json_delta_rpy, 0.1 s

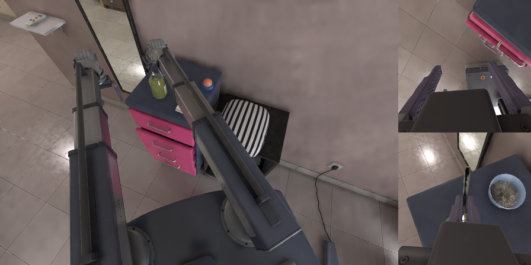R 865 -9 168, 59 21 -78, 34 -94 0, 6. L 733 210 115, 0 0 -100, 0 -100 0, 80. Camera 27 -20 800, 50 -16 -85, -30 -95 0

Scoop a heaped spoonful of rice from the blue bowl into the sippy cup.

{"right": {"position": {"x": -0.4, "y": 0.4, "z": 4.6}, "rotation": {"roll": 0.5, "pitch": -1.6, "yaw": 0.0}, "grip": 0.00}}
